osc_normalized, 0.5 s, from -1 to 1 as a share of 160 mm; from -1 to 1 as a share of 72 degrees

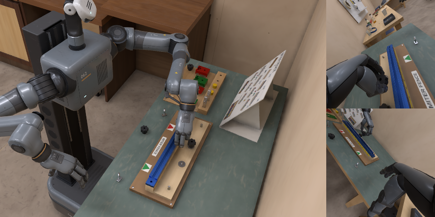R 338 -420 182, 0 -1 -100, 91 42 0, 96, tips 17 -13 122, 29 106 123, 6 107 125, -18 107 121. L 564 -12 114, -1 0 -100, -42 91 1, 27, tips 16 -23 124, 25 -66 125, 6 -67 124, -14 -42 56. Camera 907 -858 1179, -32 64 -70, 86 50 6

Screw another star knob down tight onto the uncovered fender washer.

[0.000, 0.000, 0.000, 0.000, 0.000, 0.000, -1.00, 0.000, 0.000, 0.000, 0.000, 0.000, 0.000, 0.000, 0.000, 0.000, 0.000, 0.000, 0.000, 0.219, -0.191, -0.280, 0.000, 0.001, 0.065, 0.75, 0.000, 0.000, 0.000, 0.000, 0.000, 0.000, 0.000, 0.000, 0.000, 0.000, 0.000, 0.000]
